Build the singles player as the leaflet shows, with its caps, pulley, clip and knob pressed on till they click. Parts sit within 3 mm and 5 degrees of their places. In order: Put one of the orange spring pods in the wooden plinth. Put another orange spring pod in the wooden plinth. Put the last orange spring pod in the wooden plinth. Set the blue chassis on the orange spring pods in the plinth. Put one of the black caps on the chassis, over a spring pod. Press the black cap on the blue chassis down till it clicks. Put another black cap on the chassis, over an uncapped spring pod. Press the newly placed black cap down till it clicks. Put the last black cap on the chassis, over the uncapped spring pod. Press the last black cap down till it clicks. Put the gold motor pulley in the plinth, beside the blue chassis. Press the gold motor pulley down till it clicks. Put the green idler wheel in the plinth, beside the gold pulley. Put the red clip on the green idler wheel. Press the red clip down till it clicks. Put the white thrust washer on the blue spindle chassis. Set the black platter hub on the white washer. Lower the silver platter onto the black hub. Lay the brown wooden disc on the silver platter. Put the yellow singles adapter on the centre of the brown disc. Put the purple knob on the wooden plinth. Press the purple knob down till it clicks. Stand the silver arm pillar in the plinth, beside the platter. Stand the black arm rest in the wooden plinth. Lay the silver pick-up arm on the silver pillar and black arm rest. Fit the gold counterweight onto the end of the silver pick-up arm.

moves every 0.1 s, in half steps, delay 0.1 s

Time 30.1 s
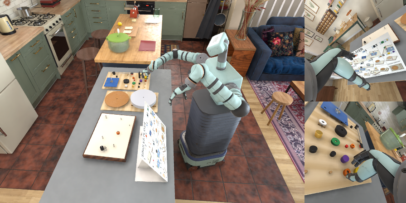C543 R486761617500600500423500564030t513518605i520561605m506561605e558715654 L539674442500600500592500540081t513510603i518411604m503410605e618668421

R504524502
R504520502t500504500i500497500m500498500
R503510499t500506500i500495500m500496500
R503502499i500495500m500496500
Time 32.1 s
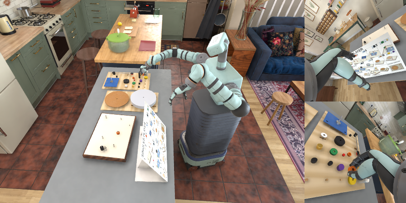C543 R480746614500600500419500558016t513525605i520552605m505555605e556711653 L539674442500600500592500540081t513510603i518411604m503410605e618668421

R438466467499492502500
R445482471501492503500
R461492479
R478496486499496502500
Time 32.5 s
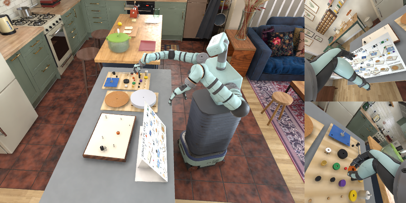C543 R467740607501600500415501553016t513525605i520552605m505555605e547710641 L539675442500600500592500540081t513510603i518411604m503410605e618668421

R489498494
R498498499
hold
hold
B502501504
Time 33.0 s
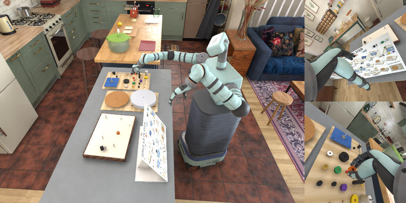C543 R465740606500600499414501552016t513525605i520552605m505555605e545710637 L539674442500600500592500540081t513510603i518411604m503410605e618668421

B507503515
L501498498 B514506531
B520509546
B525512557
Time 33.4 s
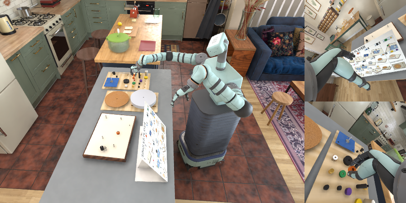C543 R461740600500600499413500549016t513525605i520552605m505555605e538710630 L542674439500600500590500543081t513510603i518411604m503410605e621668418

R501496494502500501500 B528514564
B529515567
B527514565
B524513558
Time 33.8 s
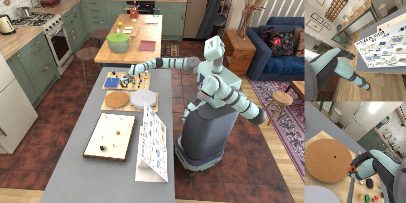C543 R443741551500600500405500530016t513525605i520552605m505555605e514710600 L554675409500600500580500560081t513510603i518411604m503410605e637668408

B520510547
B515506533
B507503516
B504501509
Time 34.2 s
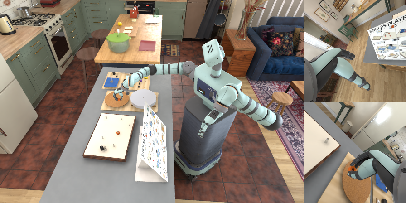C543 R438740515500600500401500516016t513525605i520552605m505555605e501710575 L569675391500600501570500571081t513510603i518411604m503410605e650668402

B509500518
B516501534
B523501548
B528501558
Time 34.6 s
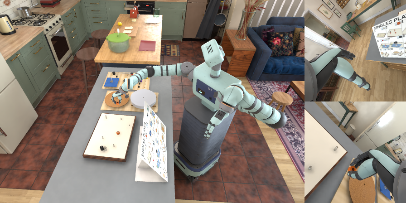C543 R437740502500600499400500509016t513525605i520552605m505555605e495710564 L575673388499600500565501576081t513510603i518411604m503410605e655668401

B531502565
Rt499505498 B532503567
B530502563
B526502556
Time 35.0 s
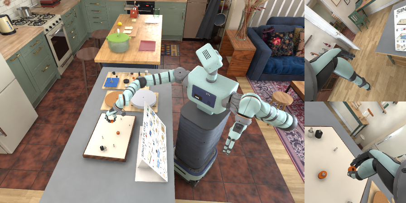C543 R434741456500600500400500490016t513525605i520552605m505555605e480710530 L592675370500600500550500587081t513510603i518411604m503410605e669668400

B521501545
B515501531
B507500515
hold
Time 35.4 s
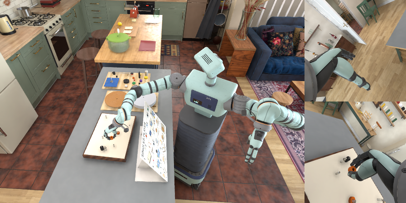C543 R440741424500600500403500476016t512525604i520552605m505555605e474710504 L608675361500600500537500593081t513510603i518411604m503410605e679668402

hold
hold
hold
hold
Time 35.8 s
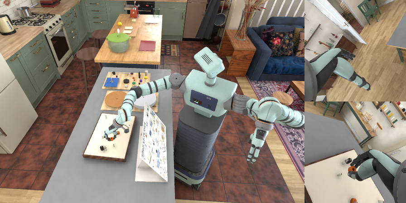C543 R440740424500600499403500476016t512525604i520552605m505555605e474710503 L609674362500600500536500593081t513510603i518411604m503410605e680668402

hold
hold
hold
R503508506
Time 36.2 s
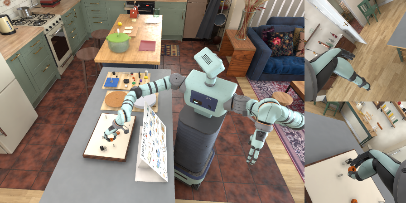C543 R440741423500600500403500476016t512525604i520552605m505555605e474710503 L609675361500600500536500593081t513510603i518411604m503410605e679668402

R504524505
R504534505
R504536502
R501528503
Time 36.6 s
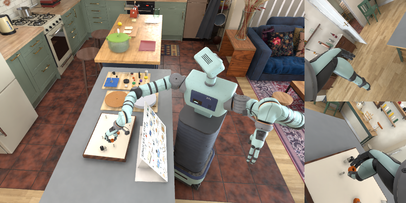C543 R440745424500600500403500476016t512525604i520552605m505555605e474712504 L609674361500600500536500593081t513510603i518411604m503410605e679668402

R501518503t501505499i500497499
R504508502
hold
hold
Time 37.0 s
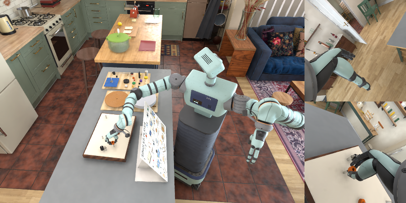C543 R440751424500600500403500476016t513525604i520552605m505555605e474715504 L609674361500600500536500593081t513510603i518411604m503410605e679668402

hold
R502498501502502501500
R505498498
R505500498501500503500
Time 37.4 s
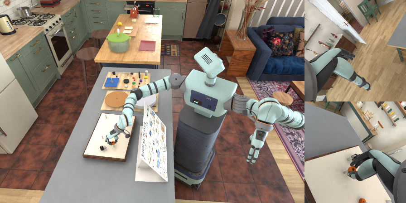C543 R441751424500600500403500477015t513525604i520551605m505555605e475715504 L609674361500600500536500593081t513510603i518411604m503410605e679668402

R502504501
R501506503502500501500
R501506503
R501506503
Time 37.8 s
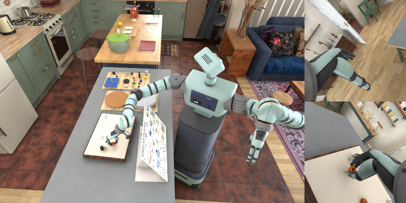C543 R441752423499600501403499476015t513525604i520551605m505555605e475715503 L609674361500600500536500593081t513510603i518411604m503410605e679668402

R501506503
R502504501
hold
hold
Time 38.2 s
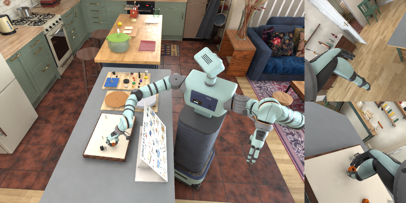C543 R441754423498600502403499476015t513525604i520551605m505555605e475716503 L609674361500600500536500593081t513510603i518411604m503410605e679668402

hold
R501504503
R501510503
R501512503
R501514503502500501500t501504500i499498500
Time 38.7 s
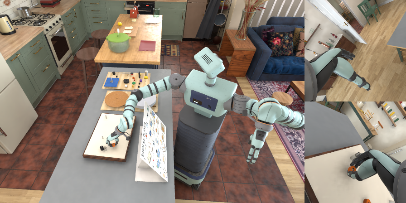C543 R441756423499600502403499476015t513525604i520551605m505555605e475717503 L609674361500600500536500593081t513510603i518411604m503410605e679668402

R502512501t500501500i500499500m500499500
R502508501t500499500i500501500m500501500
Rm500502500
Rt500498500i500502500m500503500
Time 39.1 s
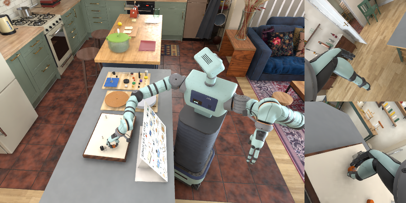C543 R441759423498600502403499476017t513524605i520552605m505555605e476718502 L609674361500600500536500593081t513510603i518411604m503410605e679668402

Rt500498500i500503500m500503500
Rt500497500i500504500
R501488503i500505500
R501476503t500498500
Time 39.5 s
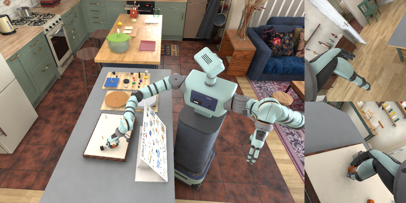C543 R441759423498600502403499476022t513522605i520555605m505558605e476718502 L609674361500600500536500593081t513510603i518411604m503410605e679668402

R500464504
R494460506t500498500i500502500m500502500
R479472509498498499500t500497500i500502500
R465488515498496499500
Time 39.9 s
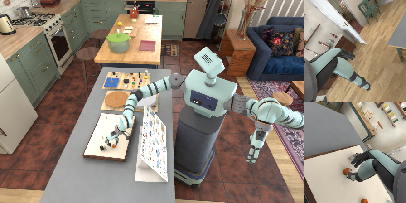C543 R440753424498600502403499476027t513520605i520559605m505559605e475716503 L609674361500600500536500593081t513510603i518411604m503410605e679668402

R467496514
R478498511500498500500
hold
R498496504
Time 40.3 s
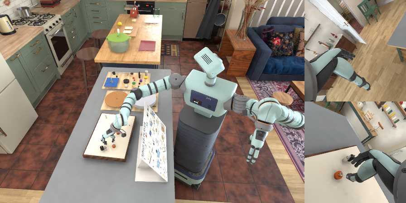C543 R434752426499600502403499474030t513518605i520561605m505561605e474715504 L609674361500600500536500593081t513510603i518411604m503410605e679668402

hold
hold
B500500499
B496500491
B489500477
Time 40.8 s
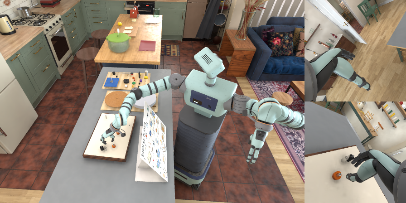C543 R433752426499600502403499474030t513518605i520561605m505561605e474715505 L609674361500600500536500593081t513510603i518411604m503410605e679668402

B481501461
B475502448
B470502439
B468502434
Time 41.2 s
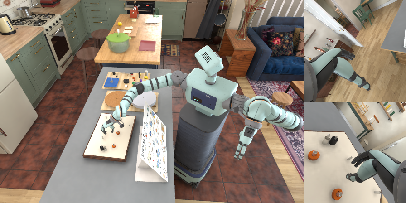C543 R429752452499600502401499485030t513517605i520561605m505561605e479715526 L596675367500600500547500589081t513510603i518411604m503410605e672668401

B468502433
B470502437
B475501446
B481501459
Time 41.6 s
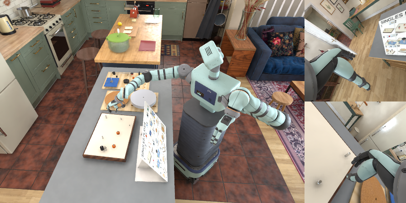C543 R430752495499600502400499503030t513517605i520561605m505561605e494715561 L579674382500600500562500579081t513510603i518411604m503410605e657668401

B488501474
B494500488
B495498488
B489495476
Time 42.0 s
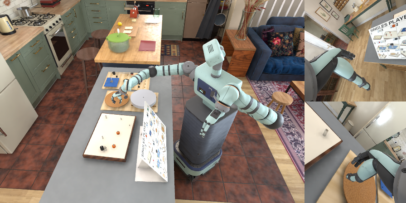C543 R434751520499600502401499514030t513517605i520561605m505561605e502715576 L570674392500600500570500572081t513510603i518411604m503410605e650668401

B482493461
B477492448
B472491438
B470490434
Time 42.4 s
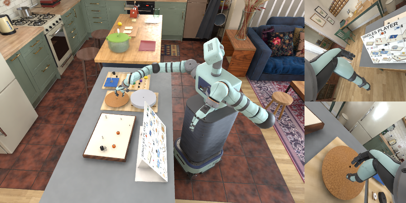C543 R438752548500600502403499525030t513517605i520561605m505561605e513715596 L558675404500600501578500563081t513510603i518411604m503410605e641668406

L501500498 B471489434
B473490438
B476492447
B482494460
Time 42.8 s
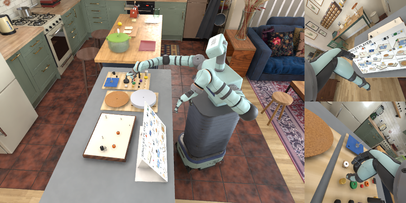C543 R454752596500600502410499544030t513517605i520561605m505561605e537715628 L544674431500600500589500546081t513510603i518411604m503410605e624668416

B489496476
B496498491
hold
hold
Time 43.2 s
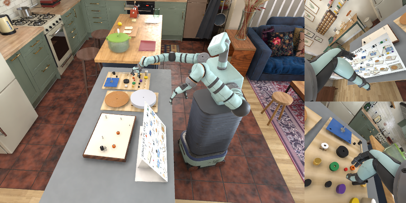C543 R464751614500600502414499551030t513517605i520561605m505561605e548715639 L540674443500600500592500539081t513510603i518411604m503410605e618668421

hold
hold
hold
hold
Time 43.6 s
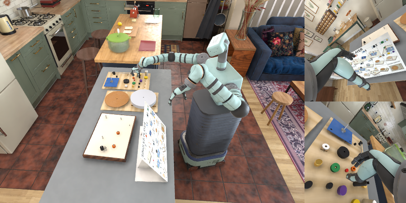C543 R463752613500600502414499551030t513517605i520561605m505561605e548715639 L539675442500600500592500539081t513510603i518411604m503410605e618668421

hold
R495498509
R490496522500498500500
R484496539497496501500
